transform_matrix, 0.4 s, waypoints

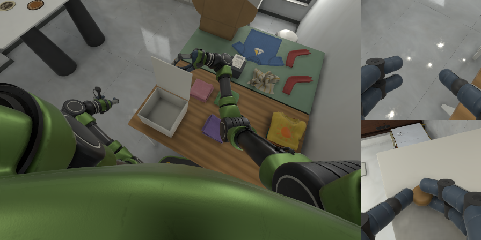R 567 107 320, -27 92 -28, -4 -30 -95, 10, tips 0 -16 145, 12 7 145, -12 14 146. L 409 457 185, 63 27 -73, 22 -96 -17, 40, tips 0 29 146, 12 -28 146, -12 -28 147. Base. Camera 88 9 871, 35 5 -93, 15 -99 0
right matrix: 0.961 -0.042 -0.275 0.567 0.250 -0.303 0.920 0.107 -0.122 -0.952 -0.281 0.320; gripper: 0.010; thumb: 0.000 -0.016 0.145; index: 0.012 0.007 0.145; middle: -0.012 0.014 0.146
left matrix: 0.747 0.219 0.627 0.409 0.053 -0.961 0.272 0.457 0.663 -0.170 -0.729 0.185; gripper: 0.040; thumb: 0.000 0.029 0.146; index: 0.012 -0.028 0.146; middle: -0.012 -0.028 0.147
base: 0.000 0.000 0.000

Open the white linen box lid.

right matrix: 0.939 -0.155 -0.308 0.589 0.261 -0.264 0.929 0.101 -0.225 -0.952 -0.207 0.315; gripper: 0.000; thumb: 0.000 -0.002 0.139; index: 0.012 0.006 0.145; middle: -0.012 -0.004 0.138
left matrix: 0.747 0.219 0.627 0.409 0.053 -0.961 0.273 0.458 0.662 -0.171 -0.729 0.185
